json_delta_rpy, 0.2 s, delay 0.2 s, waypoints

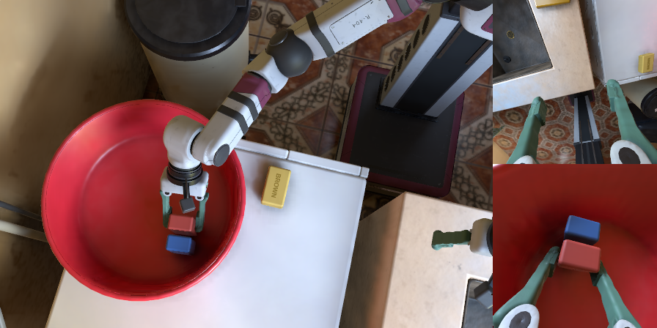R 564 -560 63, 64 6 -77, 10 -100 0, 49. L 523 -64 308, 0 0 -100, 0 -100 0, 100. Camera 675 -393 1147, -23 -6 -97, -24 97 -1

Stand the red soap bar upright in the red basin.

{"right": {"position": {"x": -0.6, "y": 0.1, "z": -0.6}, "rotation": {"roll": 0.3, "pitch": 0.0, "yaw": -0.1}, "grip": 0.38}, "left": {"position": {"x": -0.5, "y": 0.6, "z": -0.7}}}
